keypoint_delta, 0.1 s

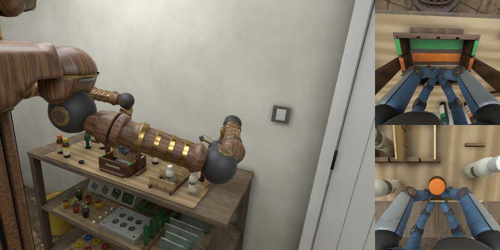R 142 593 1090, -27 95 13, 92 21 32, 28, tips 0 -24 179, 24 0 179, 0 24 179, -24 0 179. L -313 559 1228, -5 100 1, -94 -4 -33, 4, tips 0 11 177, 11 1 177, -1 -12 177, -12 -1 178. Base. Camera 1497, 1 30 95, 100 -5 0

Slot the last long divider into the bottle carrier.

R500500500496499498504501501t500500500i501500500m500500500r499500500 L499517500505500502496499499t498481488i476491483m507521486r526514481 B500500500
